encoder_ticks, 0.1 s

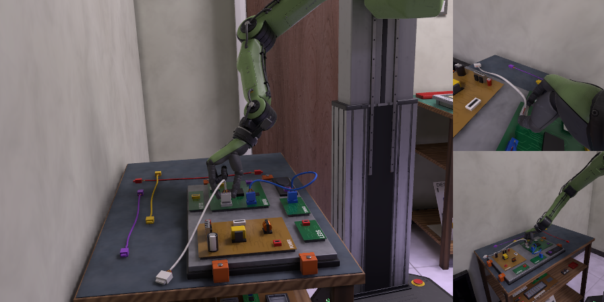R joints -32 52 80 -47 133, 260 -619 844, 34 -8 -94, -12 -99 4, 11, tips 20 28 124, 18 61 126, 6 45 63, -10 43 56. Torso joints 851. Base. Camera 1372 -864 1271, -94 22 -27, 24 97 -5
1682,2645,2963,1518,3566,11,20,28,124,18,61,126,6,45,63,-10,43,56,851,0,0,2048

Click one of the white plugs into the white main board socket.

1689,2637,2958,1508,3561,0,19,48,117,20,40,117,6,45,63,-10,43,56,851,0,0,2048
